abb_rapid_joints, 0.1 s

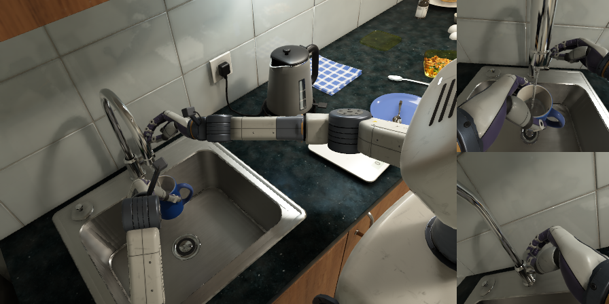R joints 68 8 -72 56 -164 19 -66, 794 96 1047, 35 83 -43, 94 -28 20, 5, tips 15 38 123, 23 57 125, 6 58 124, -10 43 56, -22 42 51. L joints 32 29 -22 107 33 -72 65, 631 157 1000, 22 -59 -78, -94 -35 0, 71, tips 15 -1 125, 21 -86 126, 4 -87 126, -13 -83 122, -27 -84 110. Torso joints 729. Base. Camera 23 297 1691, 62 -36 -70, -60 -79 -12
T_ROB_R: MoveAbsJ [68.3,8.3,-72.0,56.1,-163.8,18.8,-66.2], vmax, fine, tool0;
T_ROB_R: g_MoveTo 5.1;
T_ROB_R: Set_thumb [14.9,37.7,122.9];
T_ROB_R: Set_index [23.2,57.2,124.7];
T_ROB_R: Set_middle [5.6,58.4,124.4];
T_ROB_R: Set_ring [-10.1,43.1,55.7];
T_ROB_R: Set_little [-21.9,42.0,50.9];
T_ROB_L: MoveAbsJ [31.9,29.3,-22.2,107.1,32.6,-71.9,65.2], vmax, fine, tool0;
T_ROB_L: g_MoveTo 70.8;
T_ROB_L: Set_thumb [14.6,-0.6,125.1];
T_ROB_L: Set_index [20.5,-85.8,125.6];
T_ROB_L: Set_middle [3.9,-87.0,125.9];
T_ROB_L: Set_ring [-12.6,-83.2,122.0];
T_ROB_L: Set_little [-27.4,-84.2,109.6];
Set_torso [729.0];
Set_base [0.0,0.0,0.0];

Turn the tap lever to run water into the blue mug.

T_ROB_R: MoveAbsJ [68.1,8.5,-72.0,56.8,-163.8,19.1,-66.2], vmax, fine, tool0;
T_ROB_R: g_MoveTo 0.0;
T_ROB_R: Set_thumb [18.7,53.7,116.9];
T_ROB_R: Set_index [21.3,48.4,121.1];
T_ROB_R: Set_middle [5.4,48.1,119.8];
T_ROB_R: Set_ring [-10.3,42.6,55.9];
T_ROB_R: Set_little [-21.5,42.0,50.8];
T_ROB_L: MoveAbsJ [31.9,29.4,-22.1,107.5,32.7,-72.2,65.3], vmax, fine, tool0;
T_ROB_L: g_MoveTo 55.8;
T_ROB_L: Set_thumb [14.5,-28.5,125.2];
T_ROB_L: Set_index [19.4,-64.8,123.5];
T_ROB_L: Set_middle [5.0,-76.3,123.9];
T_ROB_L: Set_ring [-12.1,-77.6,120.8];
T_ROB_L: Set_little [-27.4,-85.0,109.6];
